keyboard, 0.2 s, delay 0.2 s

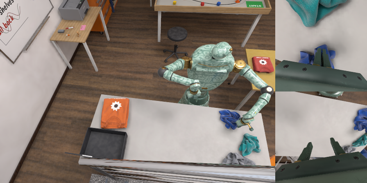R 363 1422 760, 4 97 -22, 98 0 18, 60. L 816 1682 608, 1 100 1, -99 1 -17, 4. Base. Camera 1766, -8 85 53, 100 9 0

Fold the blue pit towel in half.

L> a1 r15 w1 z2
